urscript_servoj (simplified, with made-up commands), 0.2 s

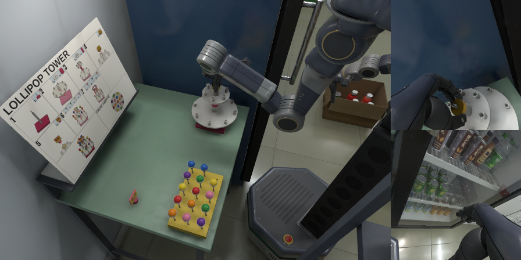R joints -12 -54 1 110 -17 -21 26, 201 -198 811, 0 0 -100, 100 0 0, 96, tips 15 -12 123, 21 106 124, 4 106 125, -13 107 122, -28 104 102. L joints 9 14 19 105 32 -106 -64, 420 251 983, 0 0 -100, -68 74 0, 24, tips 15 -26 125, 24 -64 125, 7 -65 125, -10 -41 58, -21 -41 53. Torso joints 707. Base. Camera -102 799 1652, 48 -41 -78, -66 -75 -1
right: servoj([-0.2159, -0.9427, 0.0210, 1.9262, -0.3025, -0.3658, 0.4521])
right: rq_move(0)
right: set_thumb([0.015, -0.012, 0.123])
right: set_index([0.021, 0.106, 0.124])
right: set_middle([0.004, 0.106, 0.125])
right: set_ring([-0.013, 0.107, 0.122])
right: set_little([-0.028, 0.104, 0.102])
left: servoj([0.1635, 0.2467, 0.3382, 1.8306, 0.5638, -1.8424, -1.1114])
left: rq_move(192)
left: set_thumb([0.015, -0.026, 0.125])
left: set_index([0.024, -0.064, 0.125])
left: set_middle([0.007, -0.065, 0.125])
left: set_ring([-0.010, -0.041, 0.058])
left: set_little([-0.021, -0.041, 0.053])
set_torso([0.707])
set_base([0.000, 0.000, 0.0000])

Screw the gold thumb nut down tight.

right: servoj([-0.2176, -0.9424, 0.0219, 1.9262, -0.3011, -0.3670, 0.4521])
left: servoj([0.1710, 0.2634, 0.3335, 1.8115, 0.5761, -1.8698, -1.1527])
left: rq_move(232)
left: set_thumb([0.017, -0.045, 0.120])
left: set_index([0.023, -0.056, 0.123])
left: set_middle([0.006, -0.057, 0.122])
left: set_ring([-0.010, -0.041, 0.057])
left: set_little([-0.021, -0.041, 0.052])
set_base([0.000, 0.000, -0.0001])
